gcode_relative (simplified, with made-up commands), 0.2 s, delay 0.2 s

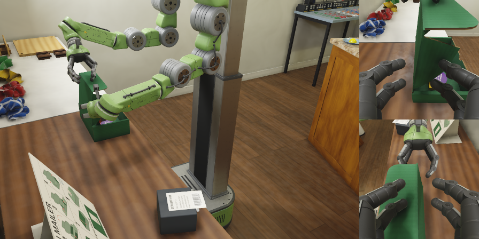R 543 3 257, -1 77 -63, 100 1 0, 41, tips 19 -28 146, 18 28 146, -18 27 147, -18 -28 146. L 541 108 160, 1 -89 -46, -100 -1 0, 51, tips 18 37 146, 18 -29 145, -18 -30 146, -18 27 146. Base. Camera 798 1304 800, -41 -76 -50, -89 46 3

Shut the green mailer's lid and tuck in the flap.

T1 G91 G1 X0.2 Y0.3 Z-1.5 A-0.2 B0.0 C-0.1 S41.1
T2 G91 G1 X-6.1 Y31.2 Z-13.7 A0.1 B0.2 C-0.1 S46.6
T2 M100 (thumb) 0.0 -2.4 -0.1
